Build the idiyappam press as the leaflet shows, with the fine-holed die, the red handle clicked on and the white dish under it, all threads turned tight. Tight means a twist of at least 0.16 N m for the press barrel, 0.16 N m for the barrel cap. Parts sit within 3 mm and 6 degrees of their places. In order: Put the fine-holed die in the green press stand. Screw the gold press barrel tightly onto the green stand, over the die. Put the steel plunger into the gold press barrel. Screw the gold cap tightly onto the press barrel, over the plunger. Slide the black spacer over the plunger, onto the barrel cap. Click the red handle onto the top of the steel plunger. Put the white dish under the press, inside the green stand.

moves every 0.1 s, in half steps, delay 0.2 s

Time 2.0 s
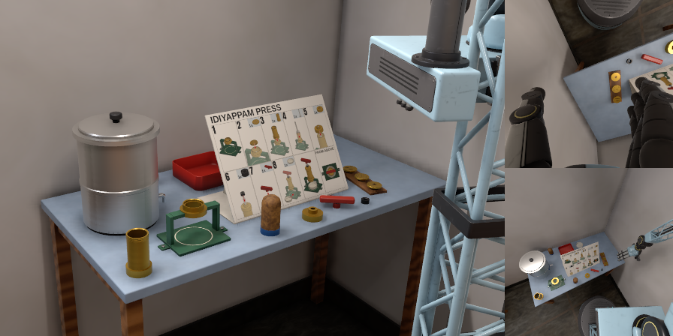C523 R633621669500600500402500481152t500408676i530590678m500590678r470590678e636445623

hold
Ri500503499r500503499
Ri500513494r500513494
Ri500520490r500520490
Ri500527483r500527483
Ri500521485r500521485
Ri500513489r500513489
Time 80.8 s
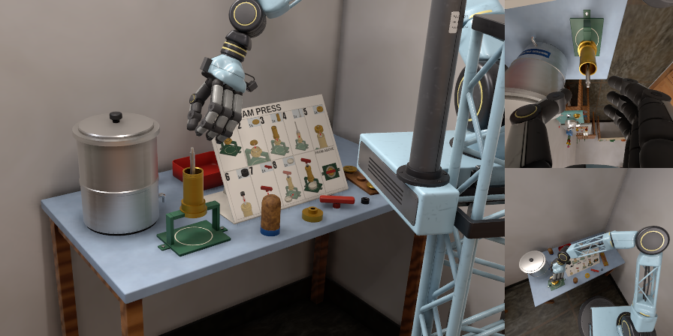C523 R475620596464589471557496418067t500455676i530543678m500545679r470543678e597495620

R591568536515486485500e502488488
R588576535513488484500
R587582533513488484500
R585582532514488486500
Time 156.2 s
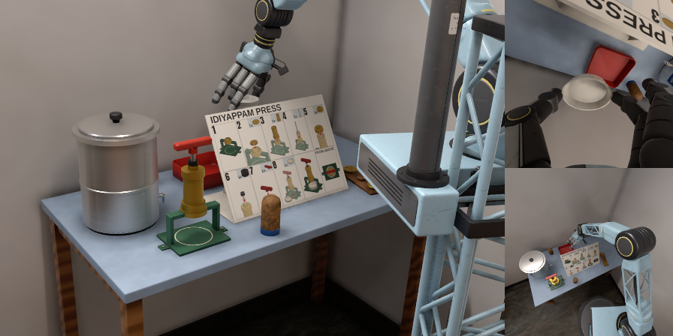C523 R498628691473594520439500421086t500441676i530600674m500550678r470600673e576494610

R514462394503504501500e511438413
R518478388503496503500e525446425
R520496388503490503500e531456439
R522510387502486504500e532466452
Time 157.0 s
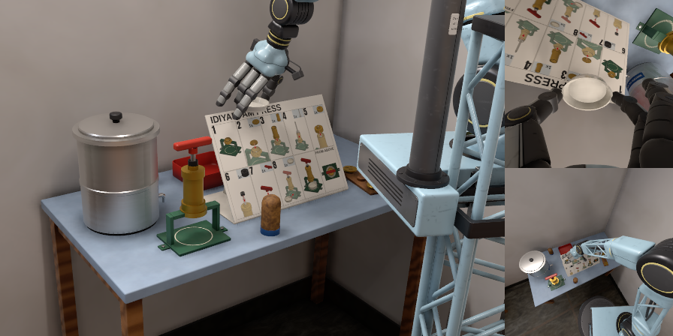C523 R504620645468592524440500420086t500441676i530600674m500550678r470600673e584470578

R505560398501490502500
R500564402498494501500
R495568409
R491568415499500498500e429524486
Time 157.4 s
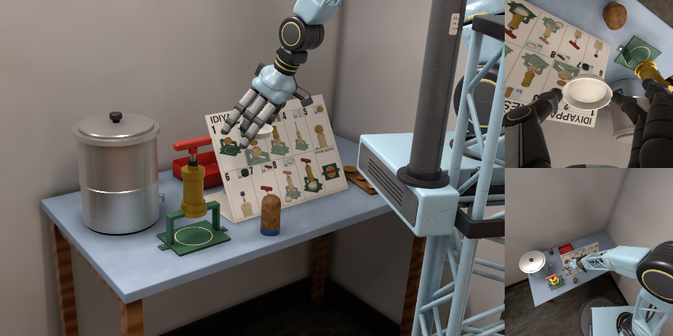C523 R506631623464591522448500415086t500441676i530600674m500550678r470600673e582469574

R485572417498504496500
R480574422498508496500
R476574428497510497500
R471572432497512499500
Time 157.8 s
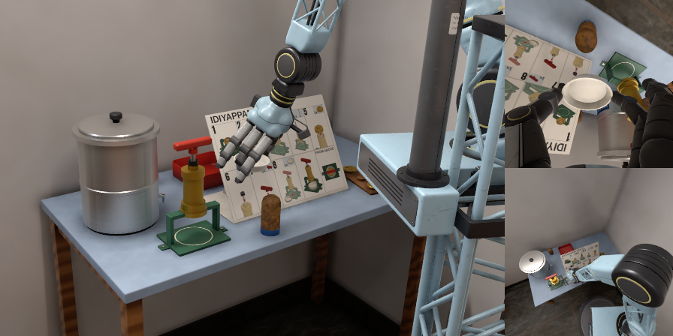C523 R504647605466592522446500416086t500441676i530600674m500550678r470600673e568474571

R462574436499516498500
R454580437498518496500
R443580441498520496500e400570442
R436578451497524497500
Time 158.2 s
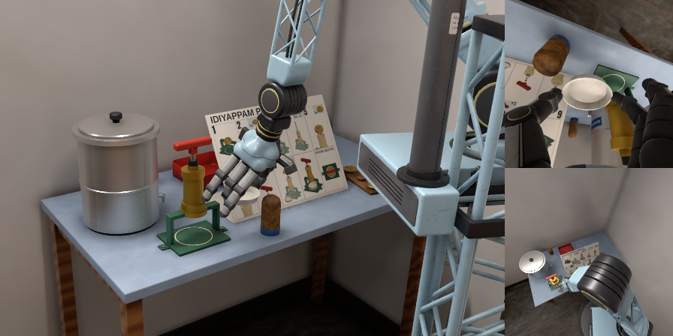C523 R497663590470593523438500422086t500441676i530600674m500550678r470600673e547485564

R433566463497524499500
R433554474497522499500
R442538485499518498500
R455526495500514500500
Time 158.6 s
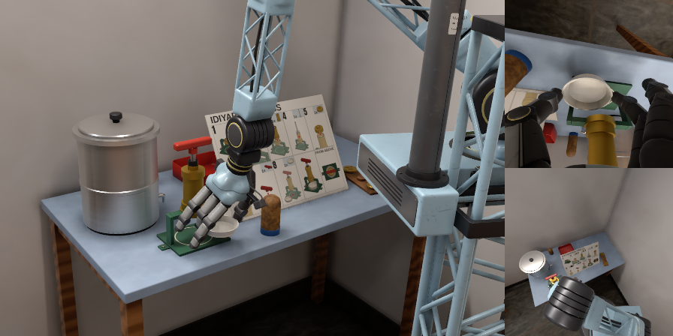C523 R484679581477594526425500434086t500441676i530600674m500550678r470600673e527500550

R471514497501508502500
R489504500500504500500
hold
R502498499
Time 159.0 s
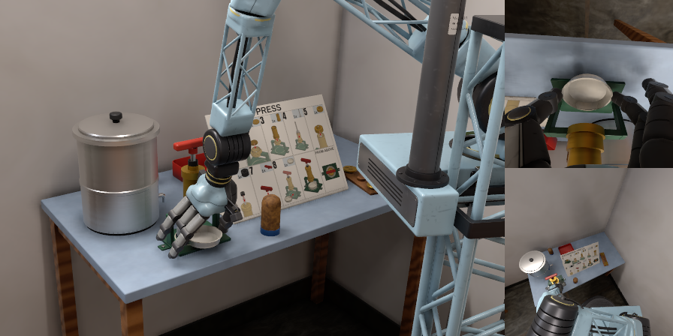C523 R475685579480594528419500441086t500441676i530600674m500550678r470600673e518510536

hold
hold
R501506502501498502500
R500512504
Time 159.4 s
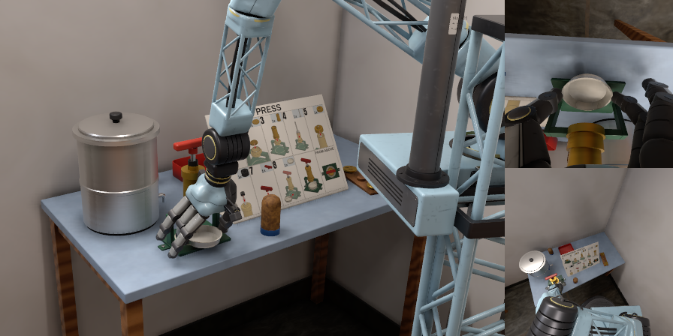C523 R475685579480594528419500441086t500441676i530600674m500550678r470600673e518510534

R500512504
R498508501
hold
hold
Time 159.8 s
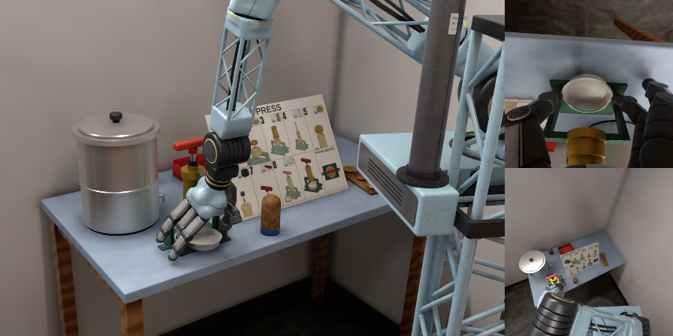C523 R475687580479594528420500440086t500441676i530600674m500550678r470600673e517511538

hold
R500502500500498500500t500504500m500494500
Rt500501500m500498500
Rt500499500m500501500
R500500500
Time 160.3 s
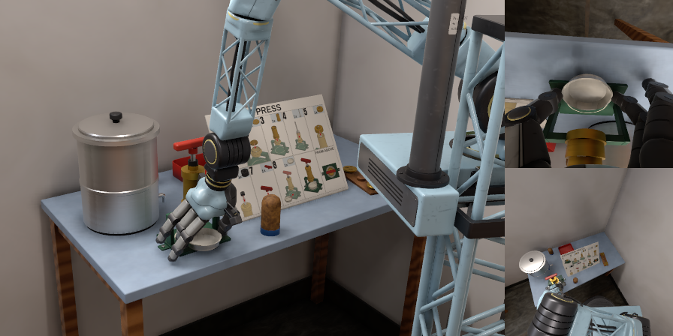C523 R475687580479594528420500440086t500441676i530600674m500550678r470600673e517512538

R503498501t500499500m500501500
R504496500t500499500m500501500
R511496491500502500500t500496500m500503500
R516498482t500494500i500508496m500509500r500508496
R513500484i500516490m500509500r500514492
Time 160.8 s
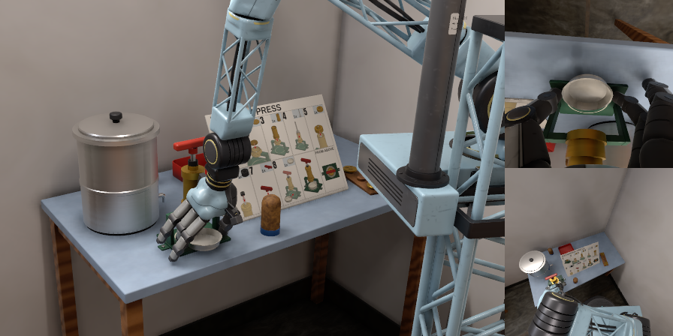C523 R475687580479594528420500440089t500439676i530600674m500552678r470600673e517511539

Rt500498500i500518488m500506500r500516490
R500500500i500514490r500515489
Rt500502500i500509493r500510492
R502498499t500505500i500507495m500498500r500507494
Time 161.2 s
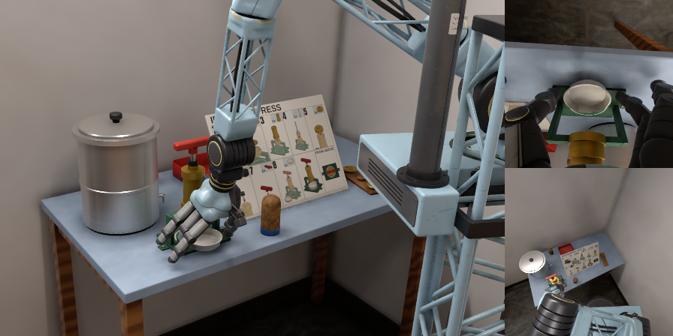C523 R478687578479594528420500440103t500435676i530614665m500560678r470613666e518511537

R509500490t500508500m500494500
R515500479t500510500m500491500
R517500478t500509500m500489500
R514500481t500507500m500489500
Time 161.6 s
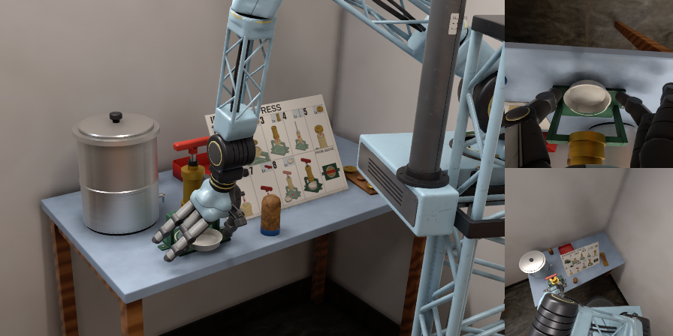C523 R478687577479594528420500440096t500439676i530624657m500559678r470624658e518510537

R510500487t500506500m500489500
R506500493t500506500m500495500
R503498497t500508500m500495500
Rt500504500
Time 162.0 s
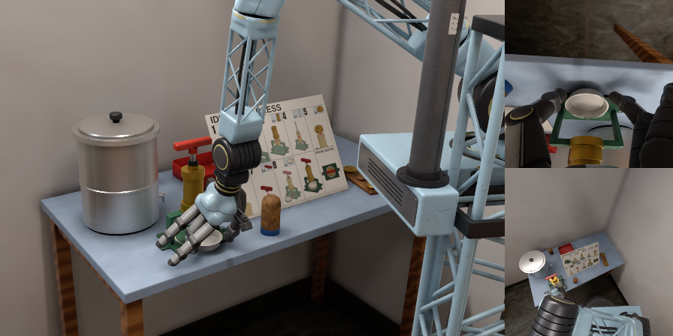C523 R481687573479594528420500440074t500448676i530625657m500546678r470624657e518509536

R499500503t500505500
R496500506t500502500i500499501m500497500
R494500511t500505499i500496504m500492499r500495504
R491500515t500502500i500499500m500499500r500501500
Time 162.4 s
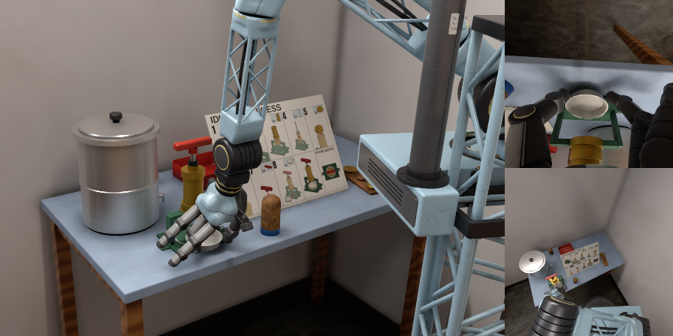C523 R481687572479594528420500440064t500454676i530625657m500541678r470624657e518509536

R488500518t500502500i500501499m500502500
R486498519i500504496
R487498516
R488500518i500504496
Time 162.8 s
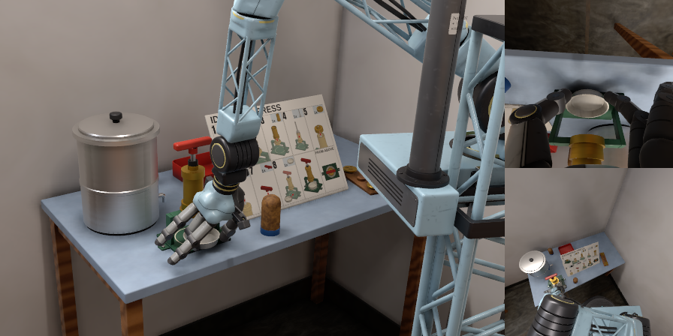C523 R479687575479594528420500440059t500457676i530621660m500539678r470623658e518510537

R491500515
R493500509i500504496
R495500504
hold
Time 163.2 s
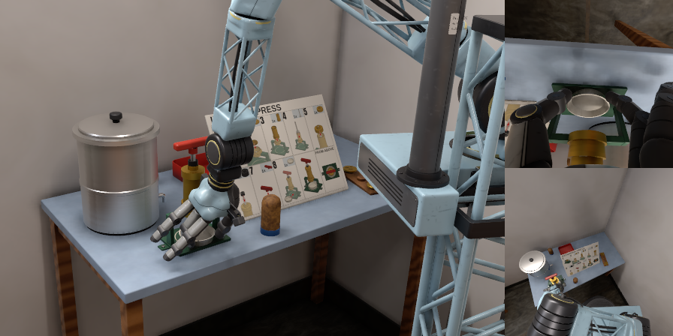C523 R477687579480594528420500440060t500457676i530622659m500541678r470624657e517511537

hold
hold
R499498503
R495498509
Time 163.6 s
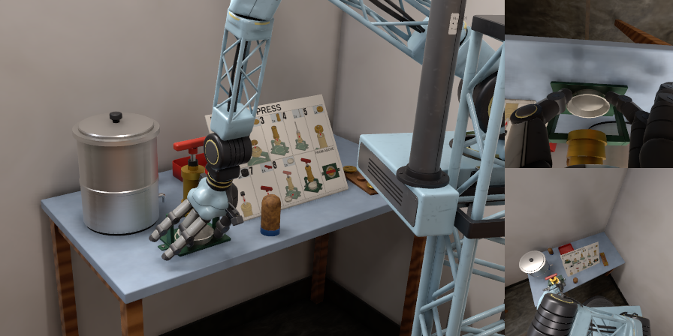C523 R476687580479594528420500440060t500457676i530622659m500541678r470624657e517511537

R493500509
R495500509
R496498506
R498498505
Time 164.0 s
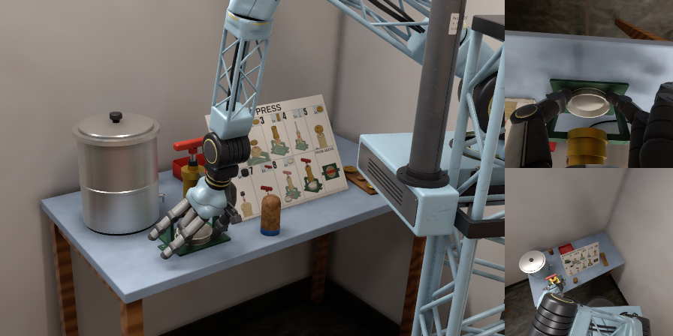C523 R475687581480594528420500440060t500457676i530622659m500541678r470624657e517512537

hold
hold
R500500500
hold
R501498497t500498500m500502500
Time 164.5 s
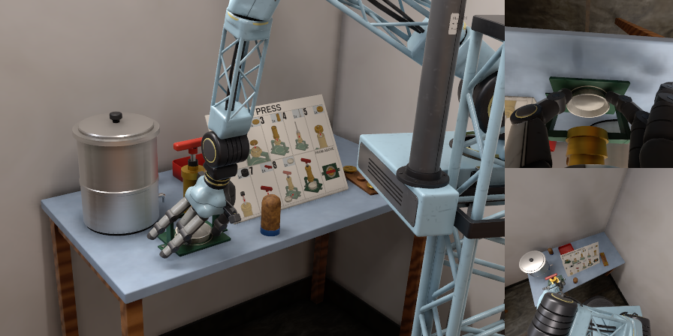C523 R474687582479594528420500440060t500457676i530622659m500541678r470624657e517512538

R513492484t500495500m500505500
R526480468t500491500m500508500
R531460459t500489500m500511500e530456483
R530444457498500501500t500488500m500511500e539444469
R527430465498500501500t500488500m500512500
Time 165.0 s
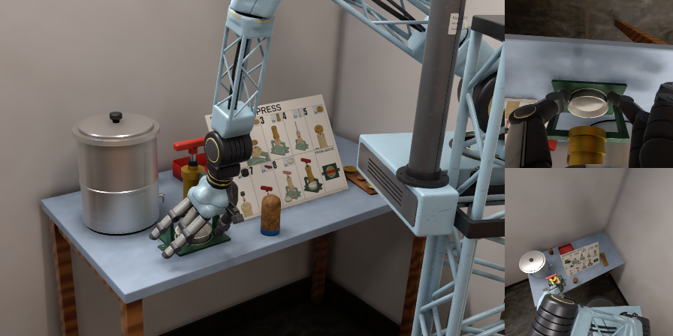C523 R477685578479594528420500440068t500453676i530622659m500545678r470624657e518509536

R521422472t500491500
R515428479
R513440484
R510454487
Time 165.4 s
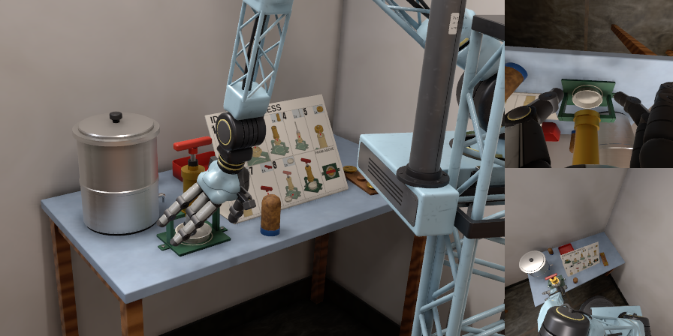C523 R482671571478594527420499440095t500440676i530622659m500558678r470624657e528496527

R507466491
R504482494
R502494499
hold
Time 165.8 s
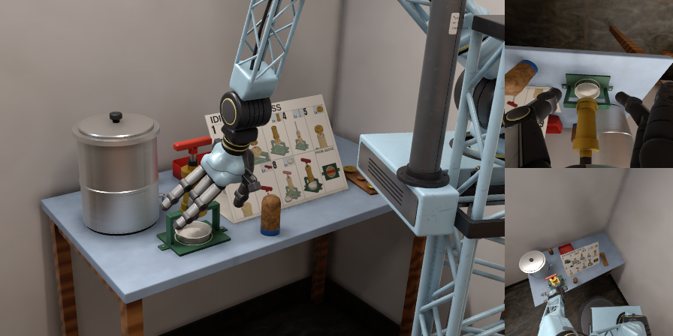C523 R484661568478594527420499440098t500438676i530622659m500560678r470624657e536490516

hold
hold
hold
hold
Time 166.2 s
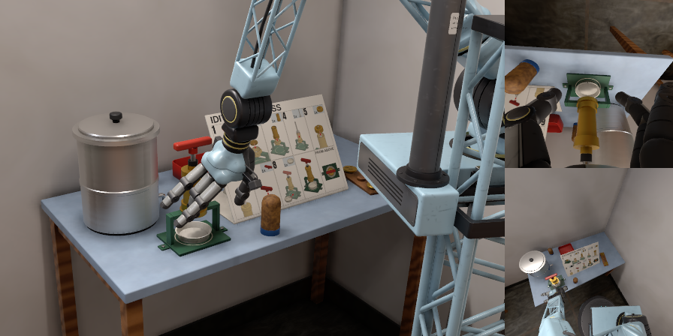C523 R485659568479594527420499440098t500438676i530622659m500560678r470624657e536490514

R500500500
hold
hold
hold
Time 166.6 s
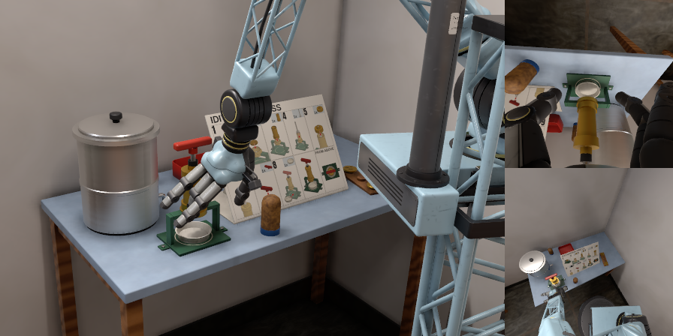C523 R485659568479594527420499440098t500438676i530622659m500560678r470624657e536490514

hold
hold
hold
hold
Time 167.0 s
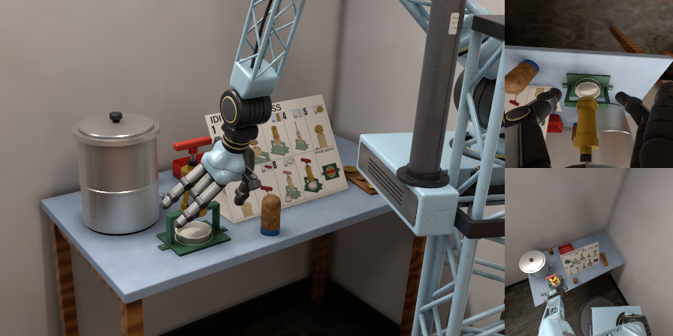C523 R485659568479594527420499440098t500438676i530622659m500560678r470624657e536490514

done
